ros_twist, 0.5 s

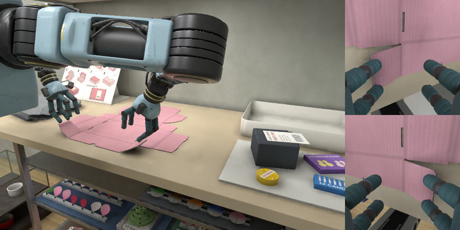R 358 -223 924, 1 49 -87, -2 -87 -49, 49, tips 19 -33 131, 19 33 131, -19 33 131, -19 -33 131. L 364 92 924, -1 -49 -87, -1 -87 49, 50, tips 18 33 131, 19 -33 131, -19 -33 131, -19 34 131. Base. Camera -232 -636 1223, 85 40 -33, 43 -90 1

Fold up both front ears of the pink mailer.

right_twist: {linear: {x: 0.000, y: 0.005, z: -0.071}, angular: {x: 0.00, y: 0.00, z: 0.00}}
right_gripper: {position: 0.050}
right_thumb: {thumb_x: 0.000, thumb_y: 0.000, thumb_z: 0.000}
right_index: {index_x: 0.000, index_y: 0.006, index_z: 0.002}
right_middle: {middle_x: 0.000, middle_y: 0.004, middle_z: 0.000}
right_ring: {ring_x: 0.000, ring_y: 0.000, ring_z: 0.000}
left_twist: {linear: {x: -0.001, y: -0.004, z: -0.072}, angular: {x: 0.00, y: 0.00, z: 0.00}}
left_gripper: {position: 0.049}
left_thumb: {thumb_x: 0.000, thumb_y: 0.000, thumb_z: 0.000}
left_index: {index_x: 0.000, index_y: -0.006, index_z: 0.000}
left_middle: {middle_x: 0.000, middle_y: -0.008, middle_z: 0.000}
left_ring: {ring_x: 0.000, ring_y: 0.000, ring_z: 0.000}
cmd_vel: {linear: {x: 0.000, y: 0.000}, angular: {z: 0.000}}
